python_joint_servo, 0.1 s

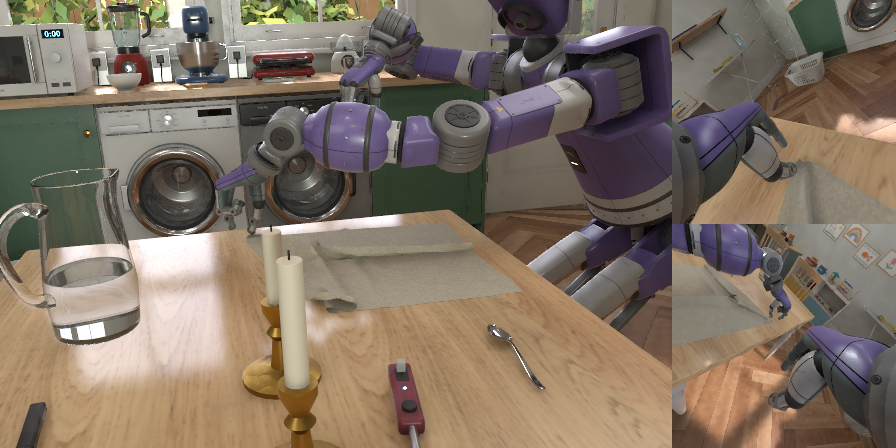R joints 135 58 -73 128 -99 81 -133, 480 -130 187, 0 0 -100, 91 42 0, 26, tips 15 16 125, 15 70 126, 6 43 74, -10 40 66. L joints 113 13 -57 39 71 -56 -20, 769 73 31, 7 -5 -100, -79 60 -9, 16, tips 15 -25 124, 15 -68 126, 7 -43 74, -10 -40 66. Torso joints 243. Camera 795 1201 375, -17 -94 -30, -98 19 -4
right.servo_j([2.352, 1.010, -1.266, 2.230, -1.725, 1.406, -2.327])
right.gripper.move(0.026)
right.move_thumb(0.015, 0.016, 0.125)
right.move_index(0.015, 0.070, 0.126)
right.move_middle(0.006, 0.043, 0.074)
right.move_ring(-0.010, 0.040, 0.066)
left.servo_j([1.967, 0.218, -0.990, 0.685, 1.237, -0.982, -0.347])
left.gripper.move(0.016)
left.move_thumb(0.015, -0.025, 0.124)
left.move_index(0.015, -0.068, 0.126)
left.move_middle(0.007, -0.043, 0.074)
left.move_ring(-0.010, -0.040, 0.066)
torso.move(0.243)

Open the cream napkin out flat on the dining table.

right.gripper.move(0.016)
right.move_thumb(0.015, 0.026, 0.125)
right.move_index(0.015, 0.067, 0.126)
right.move_middle(0.007, 0.044, 0.075)
left.servo_j([1.997, 0.262, -0.988, 0.766, 1.209, -1.036, -0.257])
left.move_index(0.015, -0.068, 0.125)
left.move_middle(0.007, -0.044, 0.074)
